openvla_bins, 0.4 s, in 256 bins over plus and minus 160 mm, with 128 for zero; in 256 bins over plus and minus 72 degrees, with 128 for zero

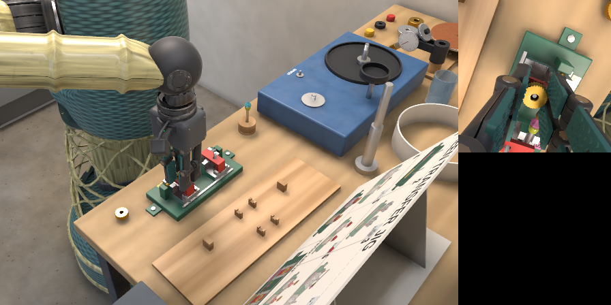R -85 37 870, -1 72 69, -81 -41 42, 21. Camera 697, 1 -73 -68

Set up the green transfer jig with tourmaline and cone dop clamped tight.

128 128 128 127 187 184 25
